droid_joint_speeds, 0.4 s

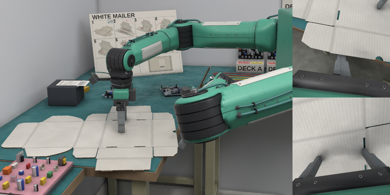R joints 87 29 -92 88 87 -86 59, 641 -125 15, 0 0 -100, 0 -100 0, 109. L joints 80 23 -100 131 41 -97 108, 459 31 -5, 57 -1 -82, -2 -100 0, 0. Torso joints 489. Base. Camera 548 1373 524, 1 -96 -27, -100 0 -2

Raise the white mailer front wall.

[-0.01, 0.00, 0.00, -0.01, 0.00, 0.00, -0.01, 0.00, 0.14, 0.03, 0.18, -0.04, 0.24, -0.01, -0.13, 1.00, -0.002, 0.000, 0.000, 0.000]
